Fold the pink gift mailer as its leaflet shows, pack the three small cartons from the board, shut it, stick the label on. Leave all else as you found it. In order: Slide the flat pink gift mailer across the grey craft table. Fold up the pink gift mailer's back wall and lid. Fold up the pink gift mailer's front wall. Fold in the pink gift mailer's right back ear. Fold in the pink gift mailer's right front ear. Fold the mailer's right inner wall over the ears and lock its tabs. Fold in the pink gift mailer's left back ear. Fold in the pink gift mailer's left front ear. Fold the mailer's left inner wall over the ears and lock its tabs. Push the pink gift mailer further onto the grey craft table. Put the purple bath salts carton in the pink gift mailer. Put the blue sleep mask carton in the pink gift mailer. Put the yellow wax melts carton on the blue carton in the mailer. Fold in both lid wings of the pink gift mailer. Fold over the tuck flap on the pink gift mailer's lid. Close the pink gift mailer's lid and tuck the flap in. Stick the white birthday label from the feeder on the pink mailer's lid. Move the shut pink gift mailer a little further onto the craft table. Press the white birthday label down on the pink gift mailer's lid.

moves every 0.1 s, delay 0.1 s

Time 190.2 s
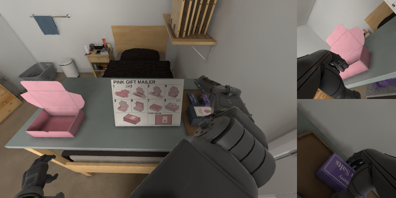C546 R609653399500600500600500506065t513501604i518579605m503578605r490579602l477579590e576579328 L407623278479588542540547421055t513494605i518427605m504427605r490426602l477425592e426615168 E458546

hold
R500498499
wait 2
R500498499t500507500i500494500m500495500r500496500l500495501
hold
Rt500507500i500494500m500495500r500496500l500495501
Rt500506500i500494500m500495500r500496500l499498500
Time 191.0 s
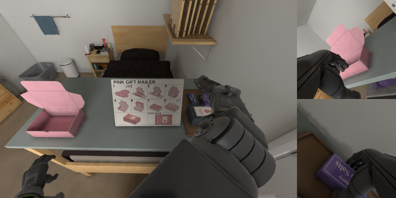C546 R609653400500600500600500506055t513506604i518574605m503574605r490575602l478572592e576579329 L407623278479588542540547421055t513494605i518427605m504427605r490426602l477425592e426615168 E458546

Rt500505500i500494500m500495500r500496500l499500499
Rt499505500i500494500m500495500r500496500l499501499
Rt499500500i500499500m500495500r500495500l499506498
Rm500495500r500495500
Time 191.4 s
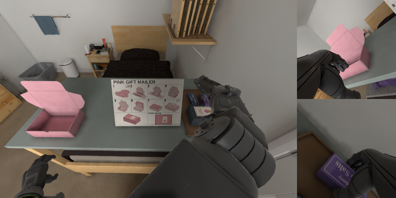C546 R609653400500600500600500506047t513509604i518569605m503569605r490571602l478569593e576579329 L407623278479588542540547421055t513494605i518427605m504427605r490426602l477425592e426615168 E458546

Rt500504500i500498500m500499500r500493500
Rt501510500i500495500
Rt501515499i499493500m500499499r500499500
Rm500498499r500499499
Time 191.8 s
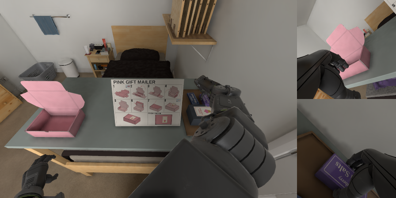C546 R609653400500600500600500506046t513509604i518568605m503568606r490567603l477572592e576579329 L407623278479588542540547421055t513494605i518427605m504427605r490426602l477425592e426615168 E458546

Rt500514498m500497499
Ri500493499
Ri500492499
Rm500496500
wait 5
